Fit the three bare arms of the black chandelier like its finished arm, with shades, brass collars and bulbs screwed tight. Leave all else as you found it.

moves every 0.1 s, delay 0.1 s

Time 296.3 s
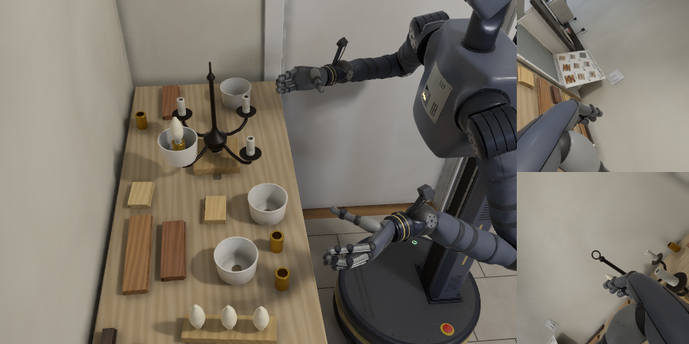C544 R529702549478483404403491524096t515488623i521606624m504606625r487607622l472604602e626735633 L539702416402487517517501599096t515512623i521394624m504394625r487393622l472396602e659749440

hold
R500497500e500497500 L500497500
R500490500e500490500 L500490500e500490500
R500482500e500483500 L500482500e500483500
R500478500e500480500 L500478500e500479499
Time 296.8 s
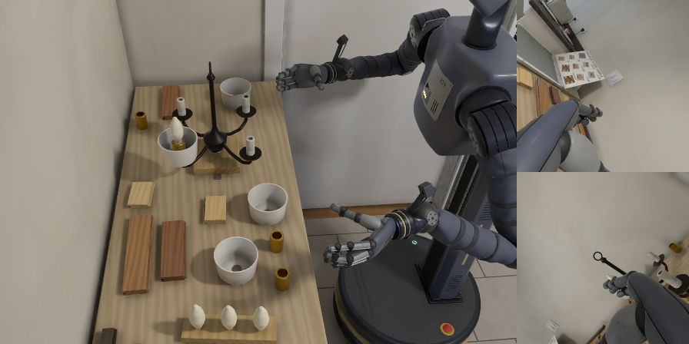C544 R529697549478483404403491524096t515488623i521606624m504606625r487607622l472604602e626731633 L539698416402487517517501599096t515512623i521394624m504394625r487393622l472396602e658745440

R500479500e500479500 L500479500e500479500
R500484500e501481501 L500484500e501482502
R500493500e501489501 L500492500e501490502
hold
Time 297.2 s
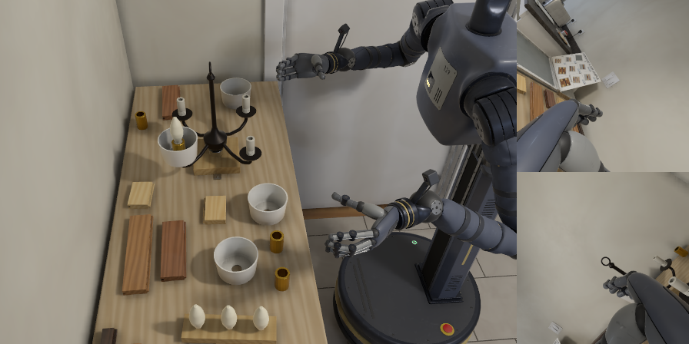C544 R529690549478483404403491524096t515488623i521606624m504606625r487607622l472604602e626724633 L539691416402487517517501599096t515512623i521394624m504394625r487393622l472396602e659738440

R500500500
hold
hold
hold
B506500498
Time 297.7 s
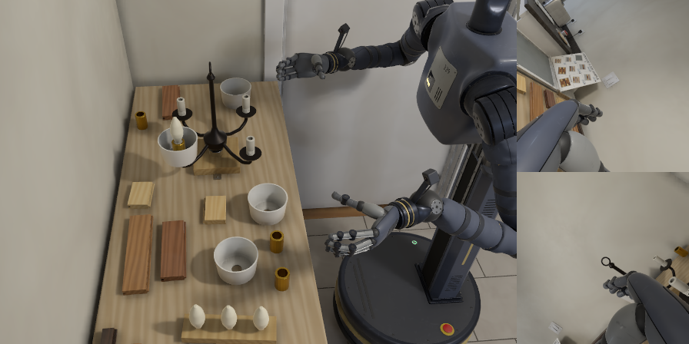C544 R529690549478483404403491524096t515488623i521606624m504606625r487607622l472604602e626724633 L539691416402487517517501599096t515512623i521394624m504394625r487393622l472396602e659738440

L500500500 B519500493
B534500488
B546499484
B553499481
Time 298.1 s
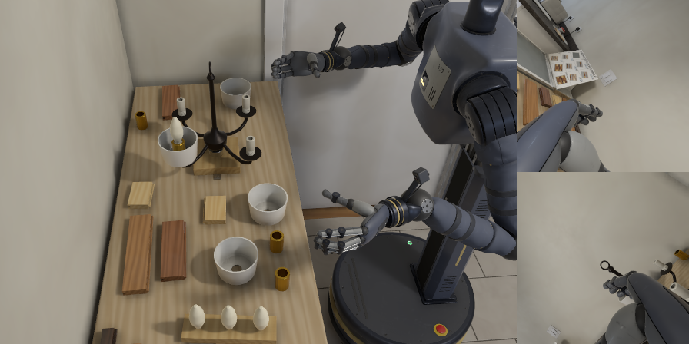C544 R521690551476483405404491526096t515488623i521606624m504606625r487607622l472604602e616724633 L527690418403487519519501598096t515512623i521394624m504394625r487393622l472396602e643738439

B556499480
B553499482
B545499484
B533500489
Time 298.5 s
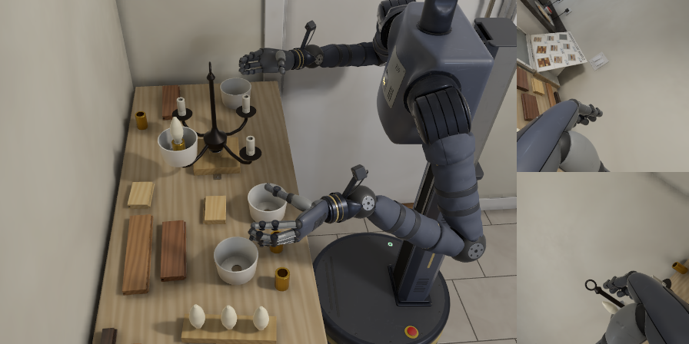C544 R498691557470483406406492532096t515488623i521606624m504606625r487607622l472604602e600724633 L496691424404487525525501597096t515512623i521394624m504394625r487393622l472396602e615738438

B518500494
hold
hold
hold
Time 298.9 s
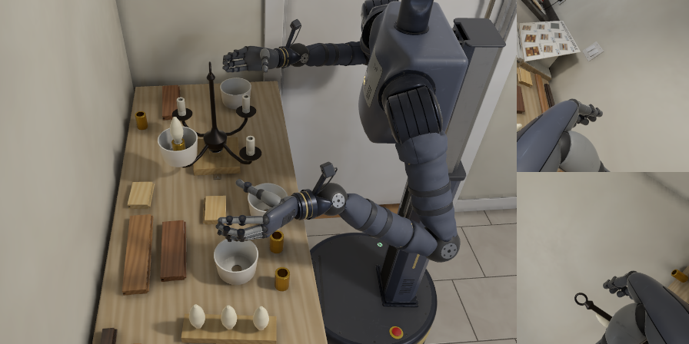C544 R492691559468483407406491533096t515488623i521606624m504606625r487607622l472604602e596724633 L488691426404487527527501596096t515512623i521394624m504394625r487393622l472396602e610738438

hold
hold
hold
hold
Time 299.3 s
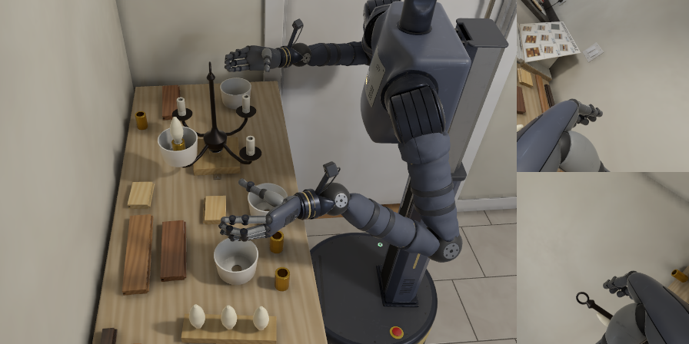C544 R492691559468483407406492533096t515488623i521606624m504606625r487607622l472604602e597724633 L488691426404487527527501596096t515512623i521394624m504394625r487393622l472396602e610738438

hold
hold
hold
hold
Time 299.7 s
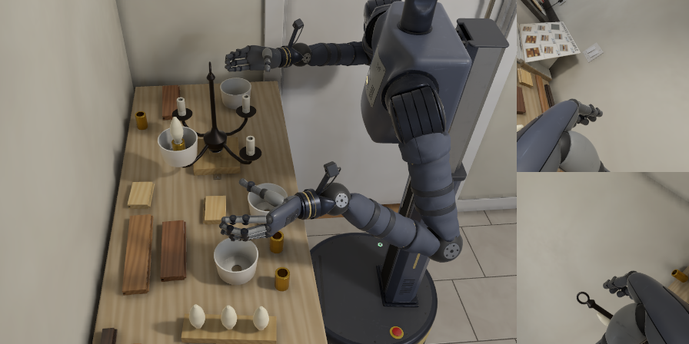C544 R492690559468483407406491533096t515488623i521606624m504606625r487607622l472604602e597724633 L488691426404487527527501596096t515512623i521394624m504394625r487393622l472396602e610738438

Ri501500500r500492501l500499501
Ri502500500m501500500r500462496l502480507
Rm502500500r502437471l505448498
Ri502500500m502500500r502447450l507438471
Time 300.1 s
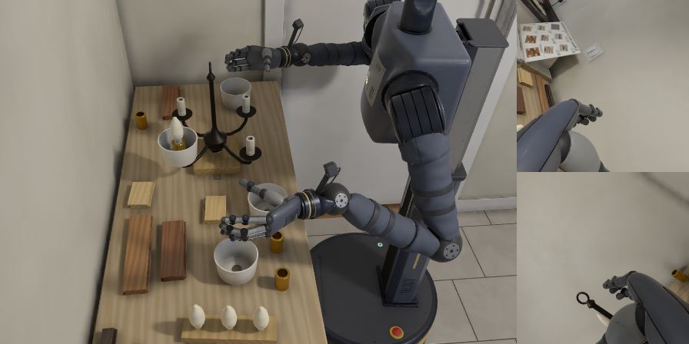C544 R492690559468483407406491533096t515488623i522605624m504606625r487581621l473592608e597724633 L489691426404487527527501596096t515512623i521394624m504394625r487393622l472396602e610738438

Rr502474452l505459452
Rl502486462
Rr501500491l500500483
hold
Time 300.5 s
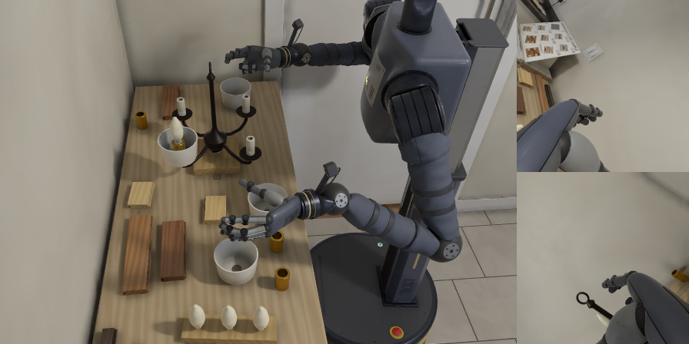C544 R492690559468483407406491533096t515488623i524605624m506606625r490540568l478538563e597724633 L488691426404487527527501596096t515512623i521394624m504394625r487393622l472396602e610738438

R500498500t500508501i500489501m500492500r500500498l501501497
R500496500t500512501i500485501m500488500
R500495500t500512501i500487500m500488500
Rt500512500i500489500m500488500
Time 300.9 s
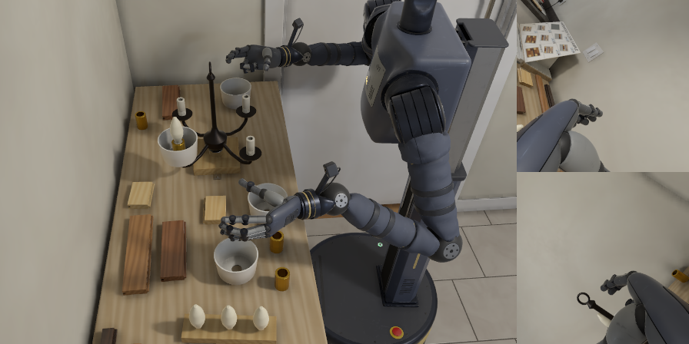C544 R492689559468483407406491533083t515497624i524593626m506597625r490540566l479539560e596725633 L488691426404487527527501596096t515512623i521394624m504394625r487393622l472396602e610738438

Rt500513500i500488500m500488500
Rt500513500i500488500m500488500
Rt500512500i500488500m500488500
Rt500511500i500493500m500488500
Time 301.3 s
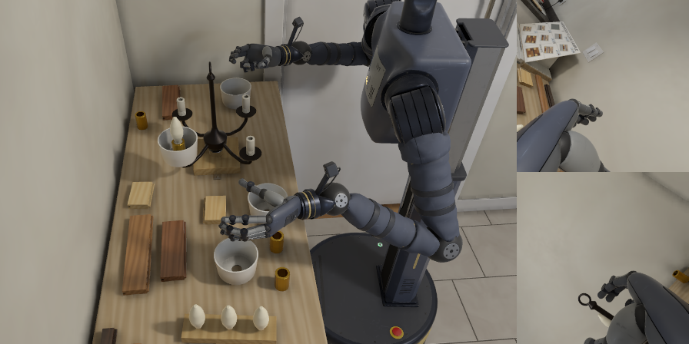C544 R492689559468483407406491533053t515512624i524578625m506582625r490540566l479539559e596725633 L488691426404487527527501596096t515512623i521394624m504394625r487393622l472396602e610738438

Rt500510500i500495500m500493500
Rt500502500i500496500m500495500
Rt500503500m500497500
Rm500497499
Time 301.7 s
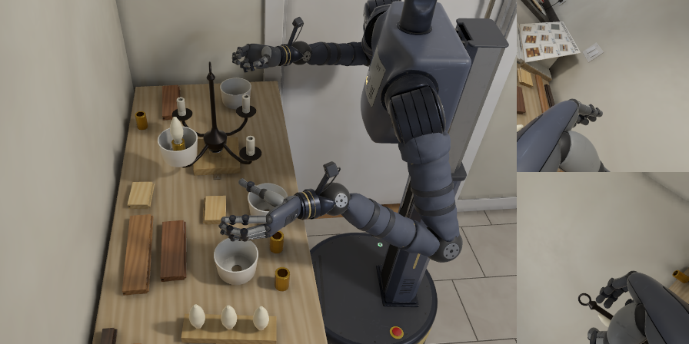C544 R492689559468483407406491533036t515521624i524571625m506573625r490540566l479539559e596725633 L488691426404487527527501596096t515512623i521394624m504394625r487393622l472396602e610738438

R500498501498500499500t501510498i499495499m500495498r500501498l500500498
R501495502493499498500t500502500i500499500m500499500r500501500l500500501
R501492504487498496500t500499500i500501500r500500501l500500501
R500488507480497494500
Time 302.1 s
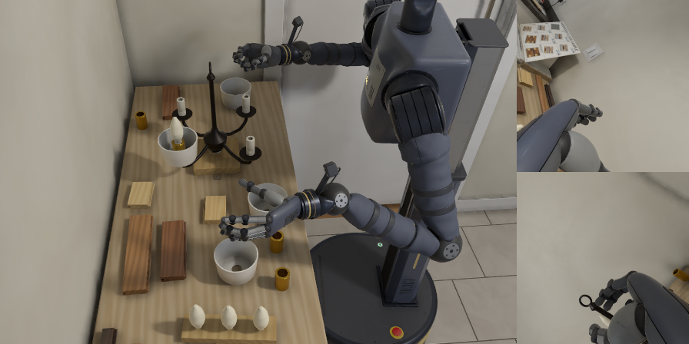C544 R492687560469476408406496533027t515526624i523568625m506569625r490541565l479539559e597725632 L488691426404487527527501596096t515512623i521394624m504394625r487393622l472396602e610738438

R500484511473496493500
R500481516468495491500
R499481522462494490500
R498482528456493489500
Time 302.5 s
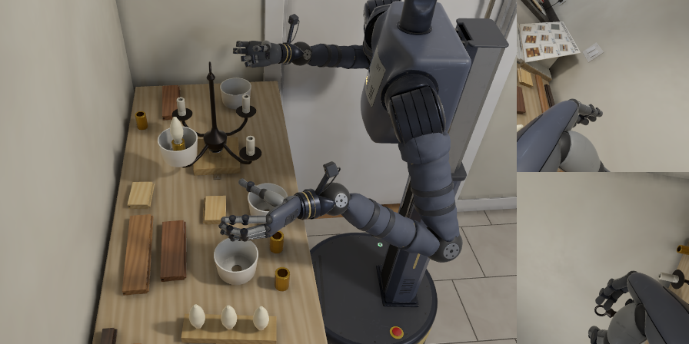C544 R492679567469443424405521523032t515523624i524570625m506570625r490540566l479539560e598727629 L488691426404487527527501596096t515512623i521394624m504394625r487393622l472396602e610738438

R496485534451492488500e505509487
R495490540447491488500e506510485
R495497545443491489500e506510485
R494506548440491490500e507510484
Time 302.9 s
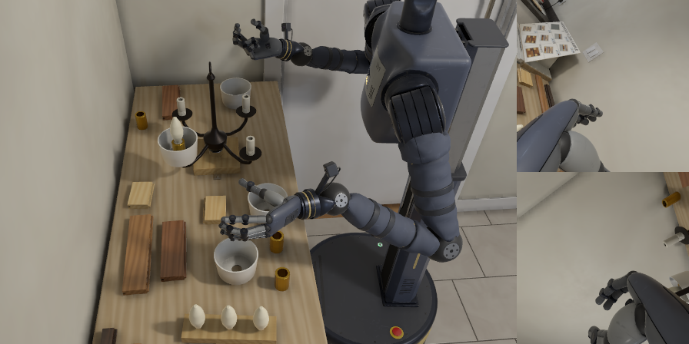C544 R490672585462410478411542484032t515523624i524570625m506570625r490540566l479539560e601731623 L488691426404487527527501596096t515512623i521394624m504394625r487393622l472396602e610738438

R494515549437490491500e507509483
R495526547435491492500e507509483
R496536542435492494500e507509482
R497543535435494495500e507508482
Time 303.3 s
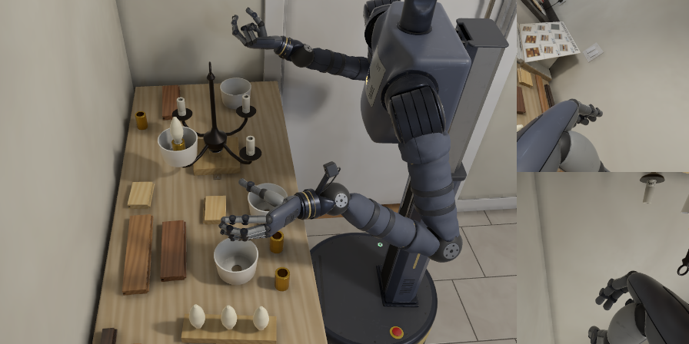C544 R487681609447434553421515441032t515523624i524570625m506570625r490540566l479539560e604735616 L488691426404487527527501596096t515512623i521394624m504394625r487393622l472396602e610738438

R499548527435495496500e507507482
R501551518437497497500e507506483
R503551510440499498500e506506484
R504549502443501498500e505505484
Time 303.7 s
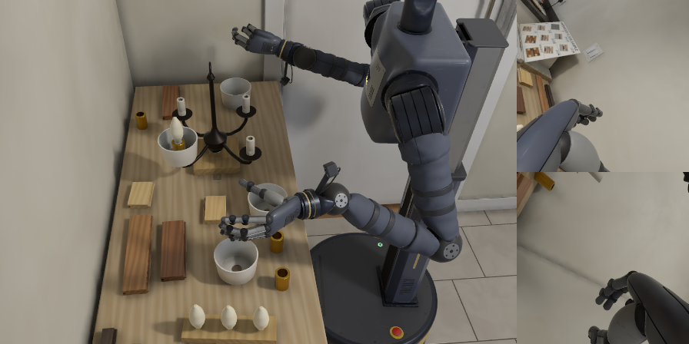C544 R486706621440508580424461447032t515523624i524570625m506570625r490540566l479539560e607738609 L488691426404487527527501596096t515512623i521394624m504394625r487393622l472396602e610738438

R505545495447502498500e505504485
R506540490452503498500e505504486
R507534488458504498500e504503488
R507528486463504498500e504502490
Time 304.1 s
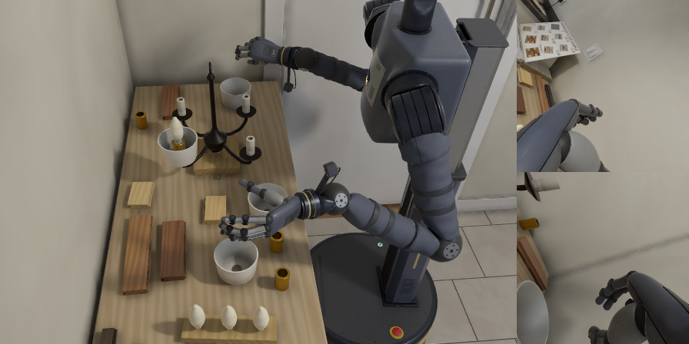C544 R489727617444564552422438492032t515523624i524570625m506570625r490540566l479539560e610739602 L488691426404487527527501596096t515512623i521394624m504394625r487393622l472396602e610738438

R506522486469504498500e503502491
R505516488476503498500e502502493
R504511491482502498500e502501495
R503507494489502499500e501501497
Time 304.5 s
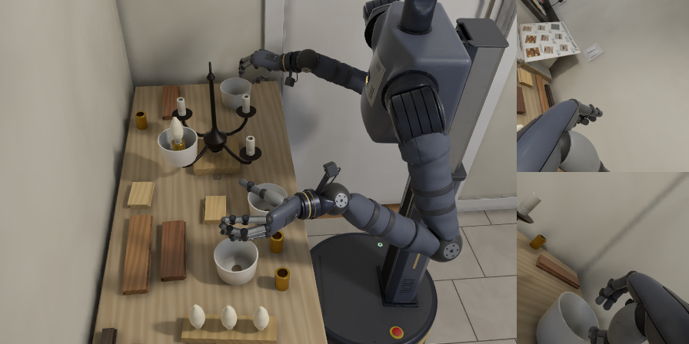C544 R492737610448582523420444522032t515523624i524570625m506570625r490540566l479539560e611740599 L488691426404487527527501596096t515512623i521394624m504394625r487393622l472396602e610738438

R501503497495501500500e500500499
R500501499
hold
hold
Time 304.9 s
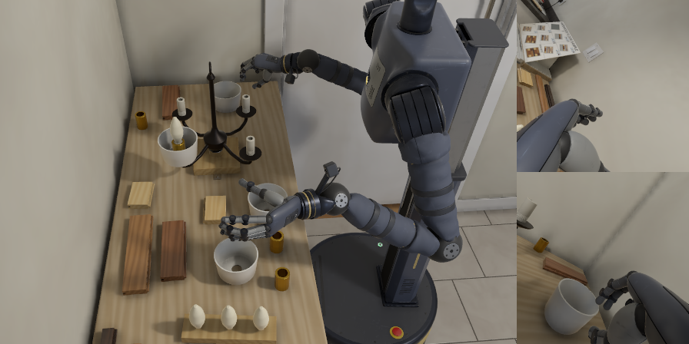C544 R492738609449584517420446527032t515523624i524570625m506570625r490540566l479539560e611740599 L488691426404487527527501596096t515512623i521394624m504394625r487393622l472396602e610738438

hold
R494500497t500502500i500499500m500499500
R488500493t501510498i499495499m500496499r500500498l500500498
R482500490t500503500i500499500m500499500r500500499l500500499
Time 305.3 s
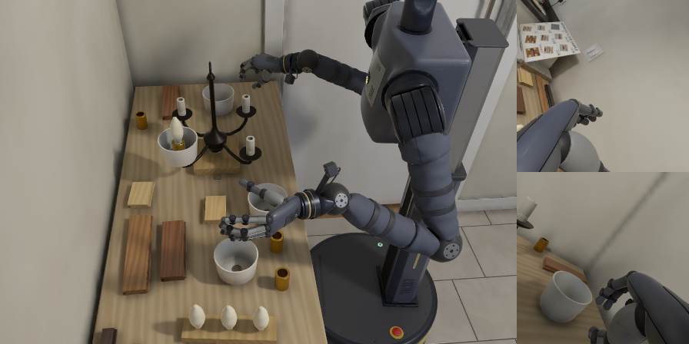C544 R490738608449584517420446527030t515524624i524569625m506569625r490540566l479539560e608741598 L489691426404487527527501596096t515512623i521394624m504394625r487393622l472396602e610738438

R479500488t500510498i500495499m500495499r500500498l500500498
R477500487t499499500i501500500m500499500r500500501l501500501
R478503488t500506499i500496500m500496499r500500499l501500499e477504499
R485512492t500494502i500502501m500502501r500500501l500500501e488500507
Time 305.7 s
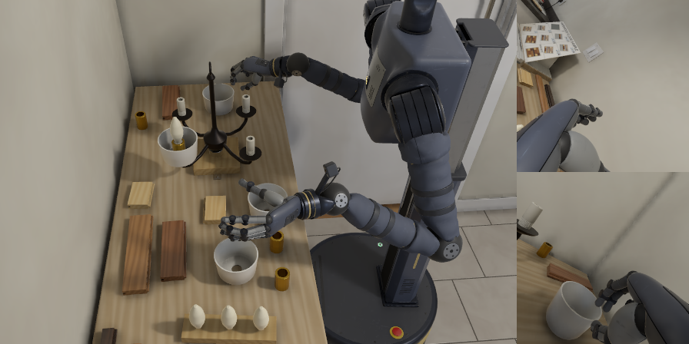C544 R481739603449584517420446527019t515531623i524566625m506566624r490540565l479539559e597744595 L488691426404487527527501596096t515512623i521394624m504394625r487393622l472396602e610738438

R492520496r500500501l500500501e499500503
R497523498e505500496
R500521499t500498500
R500517499
